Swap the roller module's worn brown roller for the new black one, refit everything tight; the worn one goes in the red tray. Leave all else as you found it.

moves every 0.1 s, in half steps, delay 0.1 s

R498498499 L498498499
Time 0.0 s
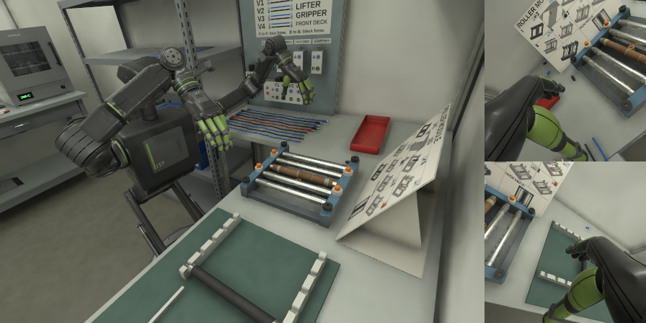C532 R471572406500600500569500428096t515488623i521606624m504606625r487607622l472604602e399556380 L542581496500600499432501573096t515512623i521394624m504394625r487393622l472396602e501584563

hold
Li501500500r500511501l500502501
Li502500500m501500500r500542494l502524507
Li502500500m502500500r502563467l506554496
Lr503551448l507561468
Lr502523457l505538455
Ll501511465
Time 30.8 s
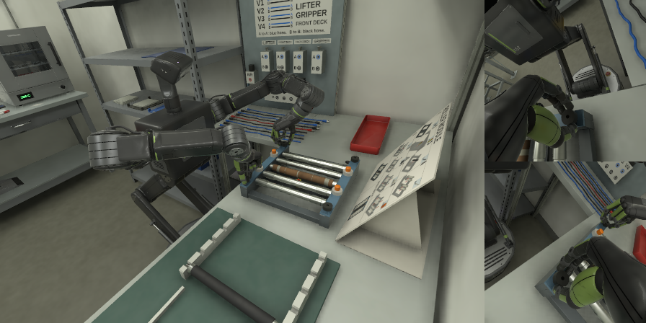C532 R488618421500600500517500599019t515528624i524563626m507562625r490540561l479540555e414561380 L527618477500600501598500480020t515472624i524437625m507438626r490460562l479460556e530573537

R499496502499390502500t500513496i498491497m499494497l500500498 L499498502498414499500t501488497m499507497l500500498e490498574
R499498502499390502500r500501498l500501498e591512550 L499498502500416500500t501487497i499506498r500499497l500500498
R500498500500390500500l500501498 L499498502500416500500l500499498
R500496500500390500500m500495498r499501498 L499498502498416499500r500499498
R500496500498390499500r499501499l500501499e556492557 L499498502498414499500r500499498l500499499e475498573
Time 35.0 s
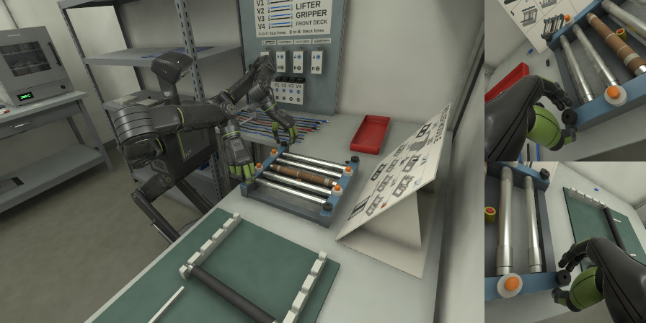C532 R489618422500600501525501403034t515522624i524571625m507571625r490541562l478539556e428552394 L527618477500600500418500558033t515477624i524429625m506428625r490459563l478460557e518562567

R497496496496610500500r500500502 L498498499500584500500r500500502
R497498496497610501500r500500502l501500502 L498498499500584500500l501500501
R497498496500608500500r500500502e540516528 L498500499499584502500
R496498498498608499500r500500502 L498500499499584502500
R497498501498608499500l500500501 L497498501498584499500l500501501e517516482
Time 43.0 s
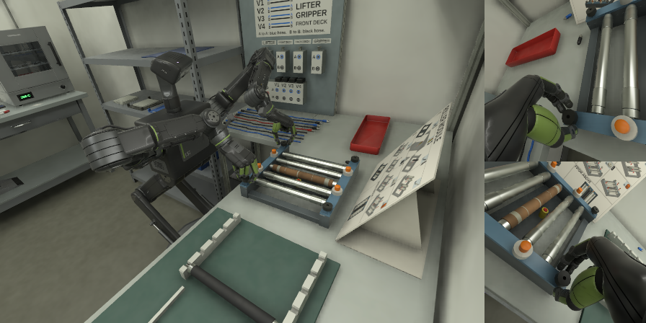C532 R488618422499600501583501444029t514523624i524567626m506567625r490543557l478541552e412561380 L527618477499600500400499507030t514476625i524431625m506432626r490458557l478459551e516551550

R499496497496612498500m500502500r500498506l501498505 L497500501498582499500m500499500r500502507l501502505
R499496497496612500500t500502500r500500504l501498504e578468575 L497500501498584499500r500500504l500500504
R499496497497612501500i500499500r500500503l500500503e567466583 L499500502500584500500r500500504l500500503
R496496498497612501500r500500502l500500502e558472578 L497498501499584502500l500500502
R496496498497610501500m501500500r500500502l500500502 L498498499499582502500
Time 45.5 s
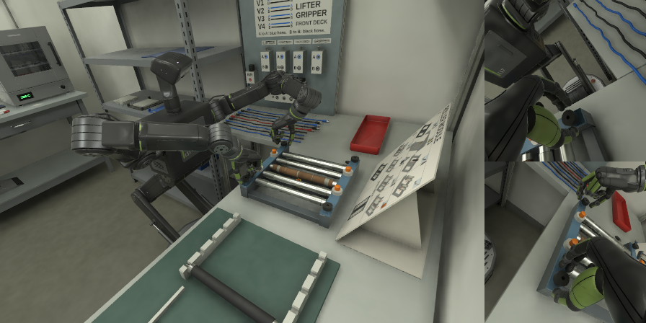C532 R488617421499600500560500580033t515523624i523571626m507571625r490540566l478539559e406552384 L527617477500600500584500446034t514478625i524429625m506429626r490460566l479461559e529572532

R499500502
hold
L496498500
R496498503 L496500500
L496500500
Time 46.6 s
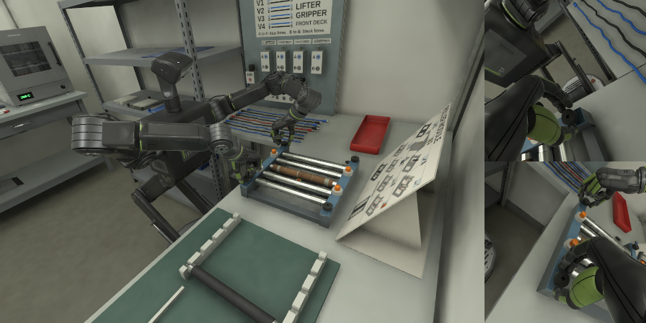C532 R488617422500600500560500580025t515526624i523565626m507567625r490540566l478539559e406552384 L527618477500600500585500447024t515473625i524433625m506434626r490460566l479461559e529572531

R499496502t500499500i500493500m500495500 Li500505500m500506499
Rt500499500i500497499m500495500 L497498501i500505500m500501499
R499498502500486500500t500505499i500496499m499499500 L499498502500490500500t500493498i499501499m500502498
R497500501500446500500t501512497i499495498m499498498r500500498l501500499 L500498500500458500500t501487497i499503499m500504498r500499498l500499498
R498500499500408500500t501518495i499493497m499495497r500500497l501500497 L500498500500428500500t501484496i499504498m500506498r500500497l501500497e500498547
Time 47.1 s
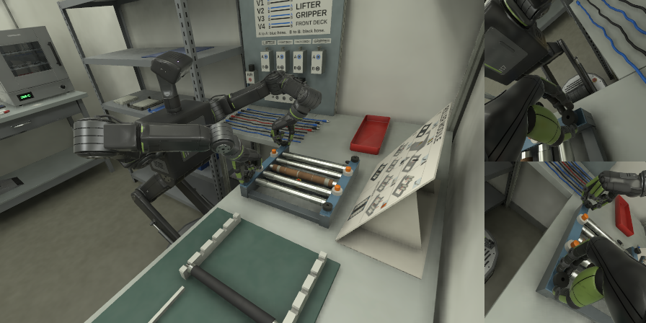C532 R488617422500600499552501585020t515526625i524561626m506563626r490540566l478539559e407554382 L527618477500600500588500453020t514472625i524437625m506437625r490460566l479461559e529572532

R500498500500392500500i499492497m500494497 L499498502500418500500t502486497l501499497
R501498503500390500500t500515496r500500497l501500497 L498498504498416499500t503486496i499506498m499506498r500500497l501499497e495498570
R501498503502390501500r500500497 L498498504498416499500t503485496m499507498r500500497
R501496503502390501500l500500498e591518546 L496498503498416499500t503484495i499507498l500500498e487500577
R501498503500388500500r500500497l500500498 L496498503499416502500r499500497l500500498
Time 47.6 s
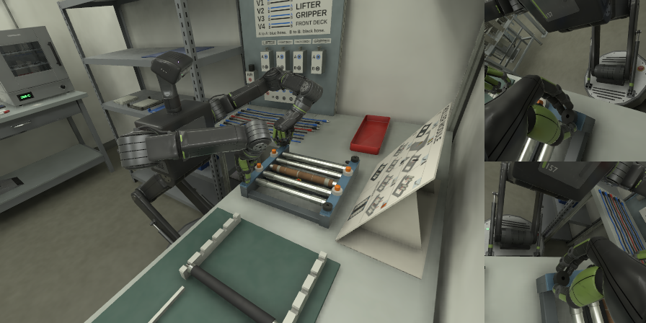C532 R488617421500600500456500590018t516529624i525561625m506563625r490540561l479540555e428565384 L527618477500600500596499528018t514471625i524437625m506438625r491460561l479460555e529572548

R501498503498388499500 L496498503499416502500l500500498e479500575
R501496503499390502500t499514496i498491497r500501497l500501498e557496555 L497498501498416499500
R501496503499390502500e540464566 L497498501499416497500t504484495r500499498l500499498
R500496504498388499500e523442569 L496498503500416500500
R498496504498388499500t498513496i497490497r499501498l500501499e507450551 L496498503500416500500e476504550
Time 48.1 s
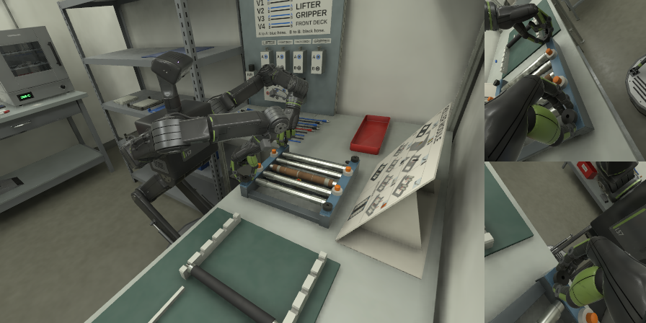C532 R488617421500600501400500509018t517530624i525562626m506563625r490541558l479540552e444563398 L527618477500600500547500588018t514470624i524437625m506438625r490459558l479459552e522571567

R499496502500388500500e497462532 L496498500501416498500t504485496r500499499l500499499
R501496503500390500500e483454527 L496498500501416498500
R499496502500392500500r500502499l500501499e471454516 L496498500501418498500
R498496504500392500500 L496498500501418498500t505485496m500507497r500499499e487472500
R498498504500394500500 L496498500501420498500e501486485
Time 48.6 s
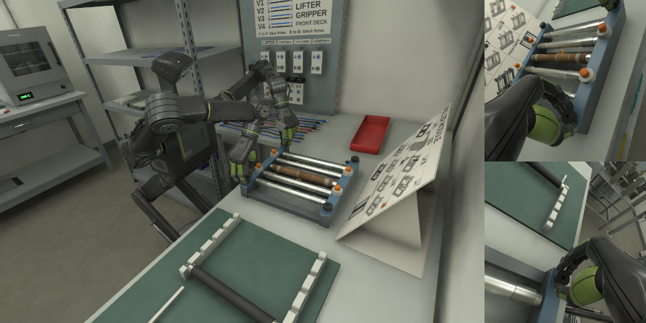C532 R489617421500600500441500419018t516530624i524562626m506564625r490542556l478542551e441551407 L527618477499600500471500596018t514470624i524437625m506438625r490458557l478458551e516567576

R498498504501394498500 L496498500501420498500e513492471
R496498503501392498500 L496498500501416498500
R496498503501388498500 L496496498504414497500
R496498503502388501500 L496496498504416497500
R496498503502388501500m500491497 L496496498502416496500e493438415
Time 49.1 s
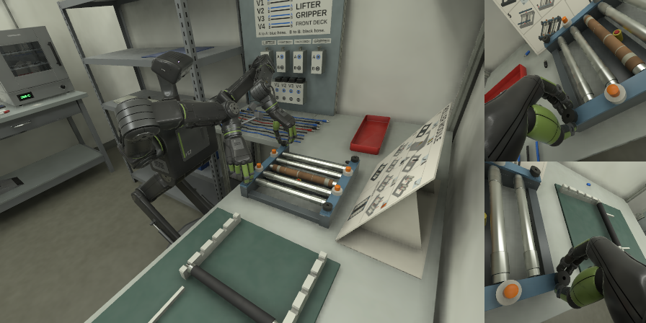C532 R489617422499600500537500407018t514530624i524561626m506564625r490543556l478542551e428550395 L527618477499600500412499548018t515470624i524436625m506438625r490458556l478458551e517560567

R496498503501388498500 L496496498501414498500
R496500503501390498500 L496496498503416499500
R497500501503394499500t503513497m500492497 L496496498503420499500e485462413
R497498501503400499500 L498496499503426499500
R497498501502432496500 L498496499501448498500
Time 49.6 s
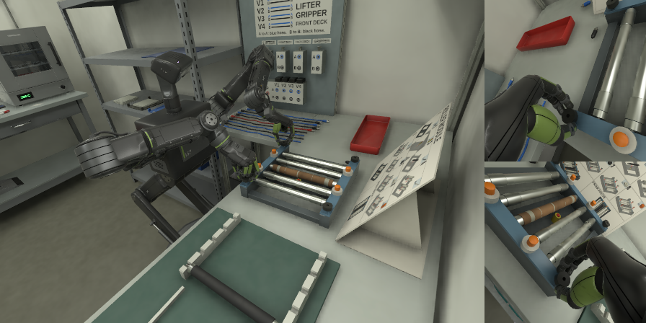C532 R489617422498600500598501481018t513529624i523560625m507563625r490543556l478542551e408563377 L527618477499600499404499473018t515470624i524436625m506438625r490458556l478458551e514547545

R499498502502472496500 L498496499501478498500
R498498504
hold
Lt503487496m500506498r500499500
R497486501 L499486497t501494499i499503499m500503499
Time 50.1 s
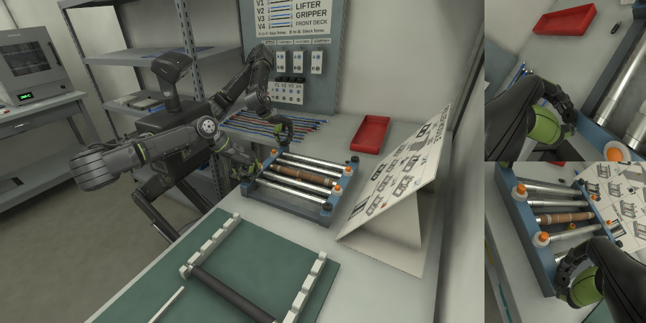C532 R489617422500600500600500503018t514528624i523560625m507563625r490543556l478542551e403569374 L527618477500600500409500457018t515470624i524436625m506438625r490458556l478458551e513545538

R498470499 L498472499t500501500i500499500m500499500r500501500
R496466482500516500500 L498452499500506500500t500503500i500498500m500498500r500501500
R492472460500540500500e485476508 L498442499500514500500t500504500i500495500m500496500
R492484435500564500500t503515496i499493498e484474509 L500460500500540500500t500507500i500494500m500492500r500501502l500501501
R491494418498580499500 L504482497500572500500r500501506l501502505
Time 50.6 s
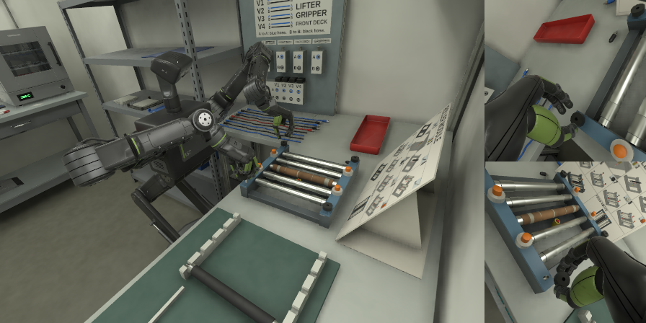C532 R488611415500600501598500483018t514528624i524560625m507563625r490543556l478542551e401566375 L527608476500600500406500465025t515474624i524432625m506434626r490458556l478458551e512544541

R493522433497568501500 L507496499500590500500r500500505l500502504e514540584
R495554461497542501500 L505500498500596500500i500499500m500498500r500501503l501502504
R498568483499520502500 L503500499500598500500r500500502l500501504
R498558495500506500500 L504500497498598499500e516570581
R497544501 L505500498498596499500r499500503l500500503
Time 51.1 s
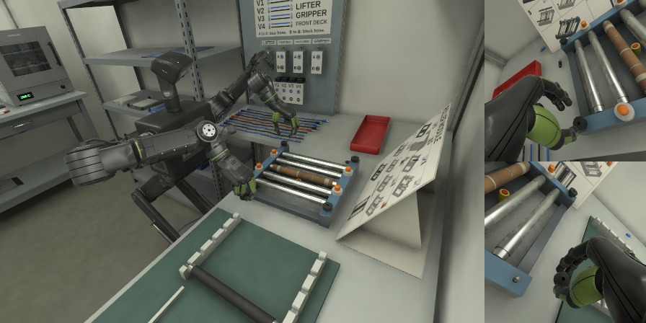C532 R486622403499600500582501442018t515529624i524560626m507563625r490543556l478542551e402566375 L528608476500600501413499548034t515478624i524429625m506429625r490459562l479461557e516555562

R497534501 L504498497500594500500
R497528501 L504498497499594502500r500500502
R497524501 L504500497499594502500r500500502e524568510
R497518501 L504500497499594502500
R500508500 L505500498500594500500
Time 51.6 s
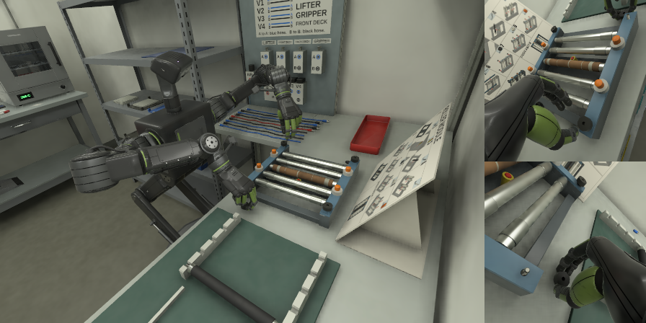C532 R486631403500600500582500443018t515529624i524560626m507563625r490543556l478542551e403570373 L530608475500600501482499598034t515478624i524429625m506428625r490459566l478461559e520573573

R498500499 L505498496498586499500
L500498496497572501500
L499498497500558500500
R497498501 L500498500500548500500
L500498500500532500500
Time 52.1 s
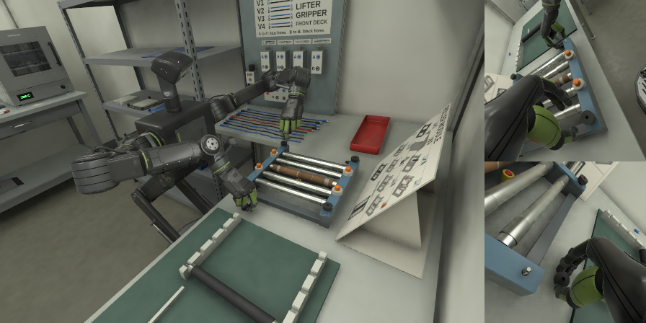C532 R486632403500600500582500443018t515529624i524560626m507563625r490543556l478542551e404571373 L531608474500600500549500587034t515478624i524429625m506428625r490459566l478461560e526578564

L498500499500514500500
hold
L497498501
hold
hold
hold
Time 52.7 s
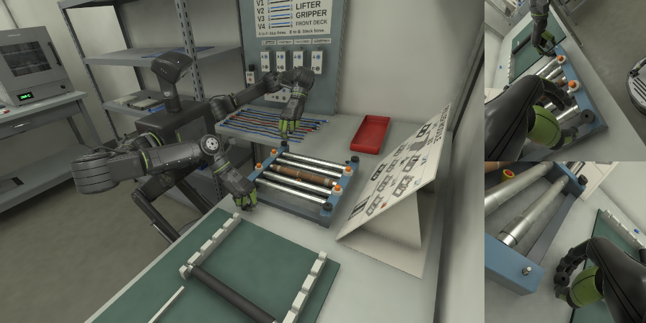C532 R486632403500600500582500443018t515529624i524560626m507563625r490543556l478542551e403571373 L531608474500600500558500582034t515478624i524429625m506428625r490459566l478461560e527579561

R501498498 L500498500
hold
L499498502
L499498502
hold
Rt502511497i499494498m499495498 L500498496t500499500m500501500
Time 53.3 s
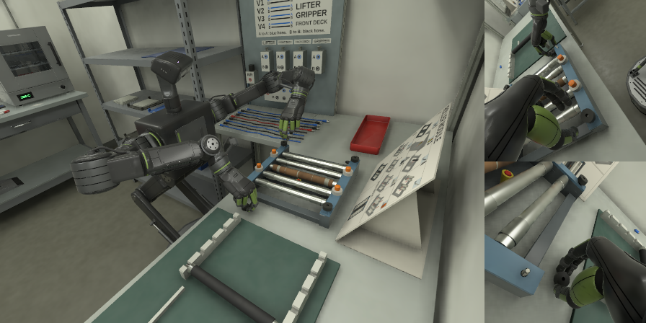C532 R487632402500600500582500443018t515529624i524560626m507563625r490543556l478542551e404571373 L531608474500600500558500582034t515478624i524429625m506428625r490459566l478461560e527579561

Rt501504499i500498499m500498499 L504502466500498500500t500495499i500502500m500503499r500500499e506488472
Rt500499500i500501500m500501500 L511506436t500499500i500499500m500501500r500501500
R498496499t500497500i500503500m501503500 L515506415500496500500t500495499i500502500m500503499r500500499
R498490499t500495500i500505500m500505500 L517508407502494501500t500501500i500499500m500499500r500500501
R498456499t500490500i499514500m500510500r500498504l501498503 L517506407503494499500t500496500i500503500m500502500r500500499
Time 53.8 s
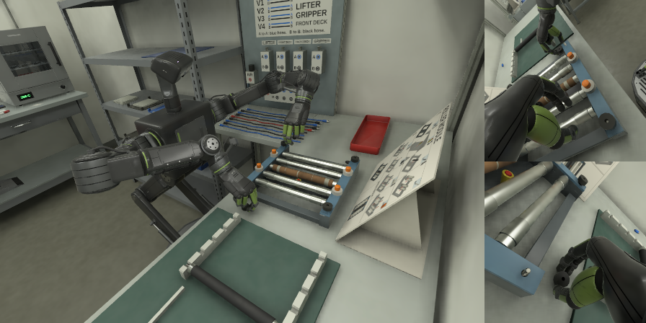C532 R487632402500600500582500443022t515526624i524562626m507564625r490543556l478542551e404571373 L534609462499600500556500583030t515475624i524429625m506431625r490460566l478461559e530577550

R498424504t500494500i499511500m500508500r500499504l501497504e488464514 L517506407501496498500t500502501i500501500m500499501r500500501e499492407
R500420530t500498500i500506500m500504500r500498507l500499504 L516506409498496499500e495494407
R503434554r500500504l500499502 L516506414500494500500
R507464572r500500503l500500502 L515506429
R506490578r500500502 L512504443498496499500
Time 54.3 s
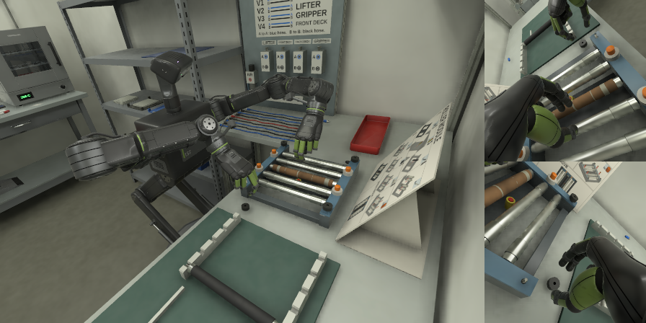C532 R487616408500600500582500443039t515520624i524574626m507573625r490541562l478540555e404562377 L539611437498600502552500585029t515475625i524431625m506430626r490460567l478461560e530576524

R504512561r500500502l500500502 L510502455
R502524535500502500500r500500502 L505500464500498500500
R500532513r500500502l500500502 L502500479
R498530504r500499501 L499498493
R498518504r500499501
